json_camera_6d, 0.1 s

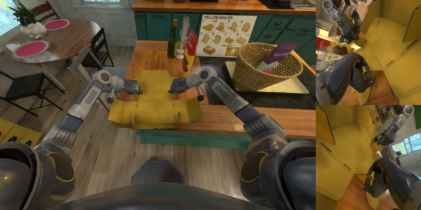R 110 -78 724, -7 22 97, -100 1 -7, 3, tips 17 32 106, 19 55 108, 7 45 62, -10 43 56, -22 42 51. L -140 -71 720, 4 22 97, -100 3 3, 3, tips 17 -33 105, 19 -56 107, 7 -45 63, -10 -43 56, -22 -41 51. Base. Head 0 57. Camera 625, 0 -54 -84
{"right": {"position": [0.110, -0.078, 0.724], "rotation": [0.029, 0.976, -0.217, -0.997, 0.014, -0.071], "gripper": 0.003, "thumb": [0.017, 0.032, 0.106], "index": [0.019, 0.055, 0.108], "middle": [0.007, 0.045, 0.062], "ring": [-0.010, 0.043, 0.056], "little": [-0.022, 0.042, 0.051]}, "left": {"position": [-0.140, -0.071, 0.720], "rotation": [0.026, 0.975, -0.222, -0.999, 0.033, 0.031], "gripper": 0.003, "thumb": [0.017, -0.033, 0.105], "index": [0.019, -0.056, 0.107], "middle": [0.007, -0.045, 0.063], "ring": [-0.010, -0.043, 0.056], "little": [-0.022, -0.041, 0.051]}, "base": [0.000, 0.000, 0.000], "head": [-0.004, 0.997]}

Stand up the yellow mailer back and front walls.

{"right": {"position": [0.110, -0.076, 0.720], "rotation": [0.023, 0.939, -0.344, -0.998, 0.002, -0.060], "gripper": 0.009, "thumb": [0.017, 0.030, 0.106], "index": [0.017, 0.063, 0.108], "middle": [0.007, 0.043, 0.069], "ring": [-0.010, 0.041, 0.063], "little": [-0.021, 0.039, 0.055]}, "left": {"position": [-0.142, -0.070, 0.716], "rotation": [0.020, 0.940, -0.341, -0.999, 0.035, 0.039], "gripper": 0.008, "thumb": [0.018, -0.031, 0.106], "index": [0.018, -0.063, 0.107], "middle": [0.007, -0.043, 0.070], "ring": [-0.010, -0.042, 0.059], "little": [-0.021, -0.038, 0.055]}, "base": [0.000, 0.000, 0.000], "head": [-0.003, 0.995]}
